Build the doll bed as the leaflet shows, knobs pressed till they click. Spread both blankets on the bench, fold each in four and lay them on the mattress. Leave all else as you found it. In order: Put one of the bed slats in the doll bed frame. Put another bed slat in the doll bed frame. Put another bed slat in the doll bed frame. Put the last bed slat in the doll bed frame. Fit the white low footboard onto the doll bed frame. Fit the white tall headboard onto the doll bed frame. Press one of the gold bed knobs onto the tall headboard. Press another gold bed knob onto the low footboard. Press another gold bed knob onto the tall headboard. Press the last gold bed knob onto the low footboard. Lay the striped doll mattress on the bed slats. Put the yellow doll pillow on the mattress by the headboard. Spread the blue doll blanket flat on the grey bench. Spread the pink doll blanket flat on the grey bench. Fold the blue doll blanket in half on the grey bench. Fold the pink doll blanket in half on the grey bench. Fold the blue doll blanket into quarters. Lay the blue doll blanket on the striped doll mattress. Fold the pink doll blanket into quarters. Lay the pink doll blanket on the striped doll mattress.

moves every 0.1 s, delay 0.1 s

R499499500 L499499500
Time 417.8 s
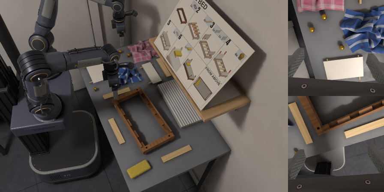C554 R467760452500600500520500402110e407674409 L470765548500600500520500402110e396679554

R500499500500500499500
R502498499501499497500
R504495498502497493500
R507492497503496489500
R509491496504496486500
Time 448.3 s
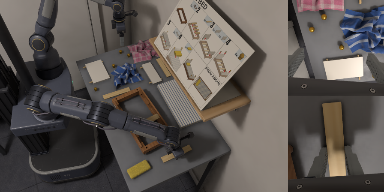C554 R545815392521597510544500410029e459733399 L470765548500600500520500402110e396679554

hold
R499499500500500500495
R499499500500500500504
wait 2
R498493500
R497485500
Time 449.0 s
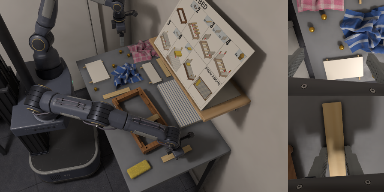C554 R545814392520597510544500410029e459733399 L470765548500600500520500402110e396679554

R497472500
R495464501
R492460503
R488463506
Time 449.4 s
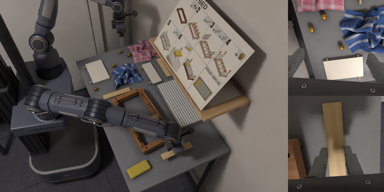C554 R544804392521597510543500410029e457727399 L470765548500600500520500402110e396679554

R481472512500499500500
R475481518500498500500
R470489524500498500500e479466498
R466494528500498500500
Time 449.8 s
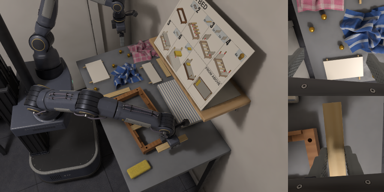C554 R536793397521597510545500411029e450713398 L470765548500600500520500402110e396679554

R464497529501497501500
R465498528
R469501525500498500500
R473505522500498500500
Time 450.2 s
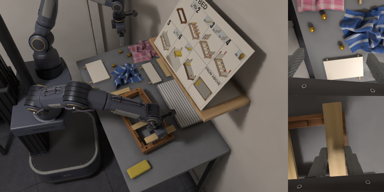C554 R522793409520597511548500412029e441700398 L470765548500600500520500402110e396679554

R481510516
R488514510
R494513504500499500500
R497510501
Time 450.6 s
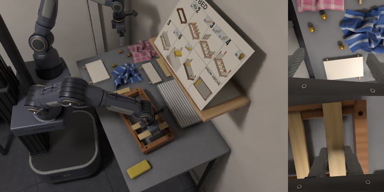C554 R515797415520597512549500413029e438696400 L470765548500600500520500402110e396679554

hold
hold
R499499500
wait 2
R499501500
R499502500
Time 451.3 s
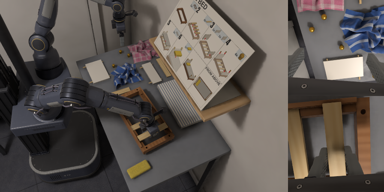C554 R515800414520597512550500413029e439697400 L470765548500600500520500402110e396679554

R499505500
R500507501
R500509501
R500508500
